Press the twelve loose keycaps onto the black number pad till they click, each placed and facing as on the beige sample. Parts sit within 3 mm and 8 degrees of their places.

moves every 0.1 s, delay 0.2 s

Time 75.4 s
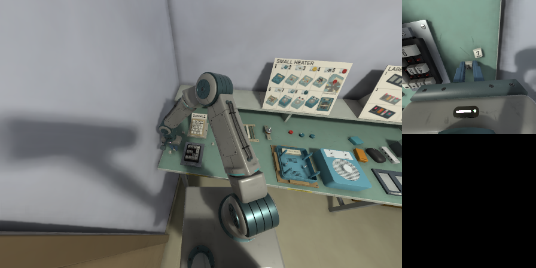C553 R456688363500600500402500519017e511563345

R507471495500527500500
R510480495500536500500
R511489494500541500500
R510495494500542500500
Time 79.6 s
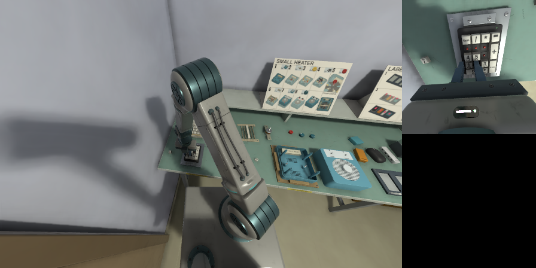C553 R479682351500600500599500487023e498543320

R500494499
R500497499
hold
hold
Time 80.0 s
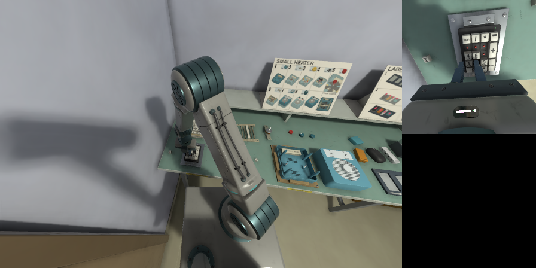C553 R479680351500600500599500487023e498542319

R500500500500500500477
hold
hold
hold
R500501500
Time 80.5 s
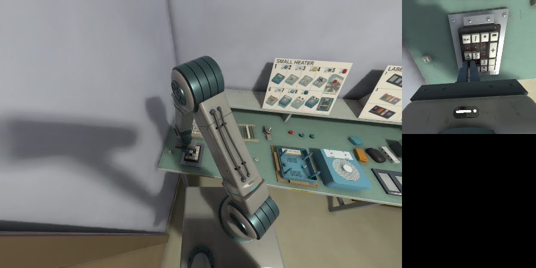C553 R479680351500600500599500487000e498542318

R500504500
R500506500
R500508500
R500509500
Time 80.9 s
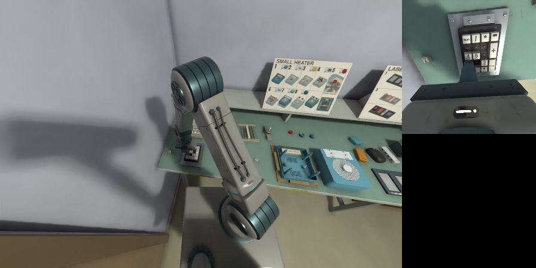C553 R479681351500600500599500487000e498542319

hold
hold
R498502501500499500510
R494496502500499500538
R484487505500497500500
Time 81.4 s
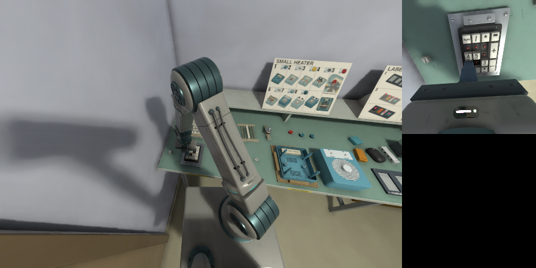C553 R478681351500600500599500487000e498543320

R474482507500495500536
R463487511500493500500
R457496513500491500504
R460506512500492500500
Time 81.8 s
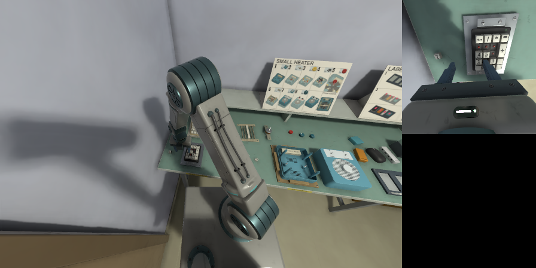C553 R470676353500600500600500493067e496541317

R469512509500494500500
R481513506500496500500
R491511503
R497506501501499501500
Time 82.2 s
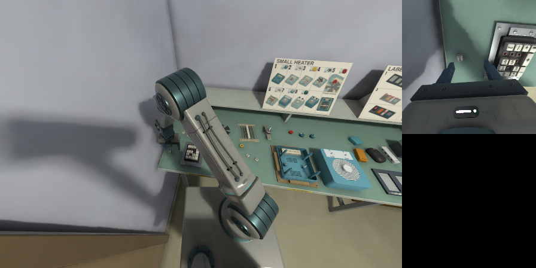C553 R455679357501600500600499503070e489548318

hold
hold
hold
hold
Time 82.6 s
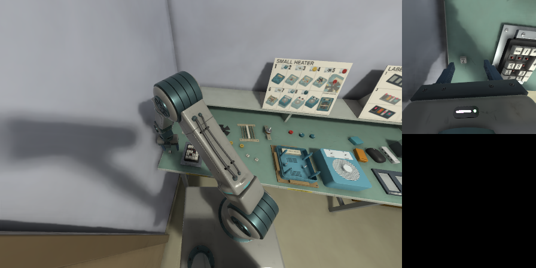C553 R453681358500600500600500505070e487550319

R500509500500500500492
R501517500
R501519501
R500516501
R500510500
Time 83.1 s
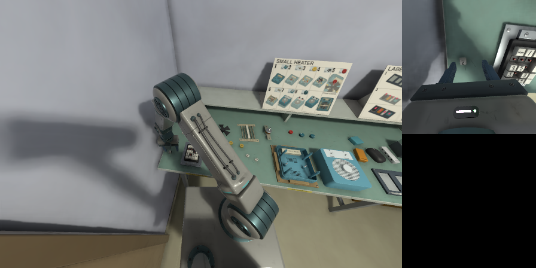C553 R453685358500600500600500505062e486553321

hold
R500500500
R500500500500500500460
R500500500500500500460
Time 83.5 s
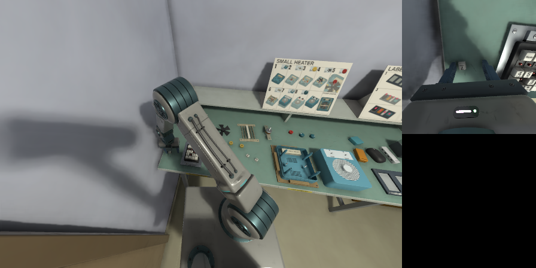C553 R454689358500600500600500505062e484556322

R500500500500500500466
hold
hold
hold
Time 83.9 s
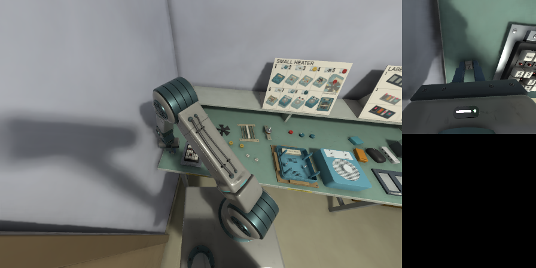C553 R453689358500600500600500505017e484556322

R500500500500500500495
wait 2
R500493500
R500483500500499500500
R503472500500493500500
R506467500500485500500
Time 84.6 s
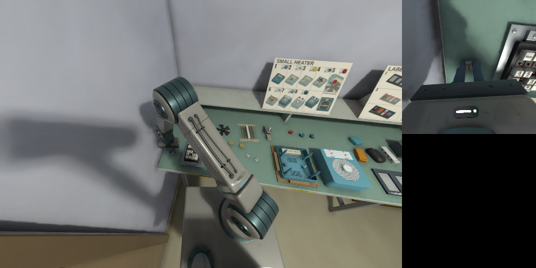C553 R453688358500600500600500505017e484555322

R509471500499475500500
R511480500499466500500
R512489501500461499500
R513494501500459500500
